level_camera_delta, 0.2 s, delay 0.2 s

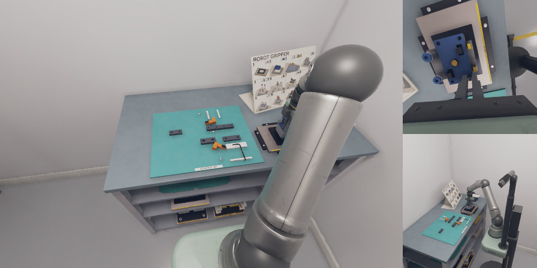R 380 560 529, 0 100 0, -1 0 -100, 9. Base. Head -9 49. Camera 660, 0 75 66, 100 0 0

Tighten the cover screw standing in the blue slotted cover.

R500502500500600500491 B500500500 E499500
